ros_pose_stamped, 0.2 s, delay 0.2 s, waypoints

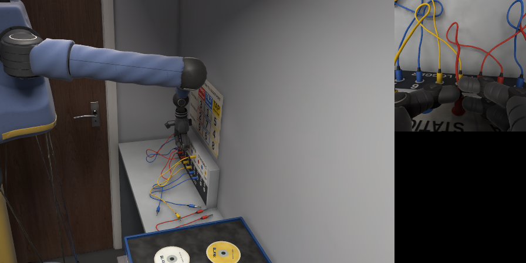R 759 -112 161, 7 -2 -100, 17 98 -1, 0, tips 0 -12 158, 15 6 159, -15 14 159. Base. Camera -64 -1661 1144, 45 77 -45, 88 -48 6
pose: {position: {x: 0.7589, y: -0.1125, z: 0.1611}, orientation: {x: 0.088, y: 0.995, z: -0.007, w: 0.036}}
gripper: {position: 0.0000}
thumb: {thumb_x: 0.0000, thumb_y: -0.0124, thumb_z: 0.1575}
index: {index_x: 0.0152, index_y: 0.0062, index_z: 0.1593}
middle: {middle_x: -0.0152, middle_y: 0.0138, middle_z: 0.1592}
base: {forward: 0.0000, left: 0.0000, turn_left: 0.000}

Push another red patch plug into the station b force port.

pose: {position: {x: 0.7559, y: -0.1119, z: 0.1599}, orientation: {x: 0.088, y: 0.995, z: -0.007, w: 0.038}}
gripper: {position: 0.0039}
thumb: {thumb_x: 0.0000, thumb_y: -0.0157, thumb_z: 0.1579}
index: {index_x: 0.0152, index_y: 0.0117, index_z: 0.1598}
middle: {middle_x: -0.0152, middle_y: 0.0164, middle_z: 0.1597}
base: {forward: 0.0001, left: -0.0001, turn_left: -0.001}
